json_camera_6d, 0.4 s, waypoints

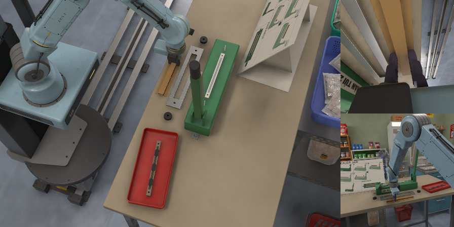R 23 -187 1572, 4 45 89, -94 -29 19, 19. Base. Camera 1329, -3 -46 -89
{"arm": {"position": [0.023, -0.187, 1.572], "rotation": [-0.347, 0.841, -0.416, -0.937, -0.294, 0.187], "gripper": 0.019}, "base": [0.000, 0.000, 0.000]}

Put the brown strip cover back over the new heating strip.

{"arm": {"position": [0.135, -0.191, 1.471], "rotation": [-0.348, 0.825, -0.445, -0.937, -0.295, 0.185], "gripper": 0.014}, "base": [0.000, 0.000, 0.000]}
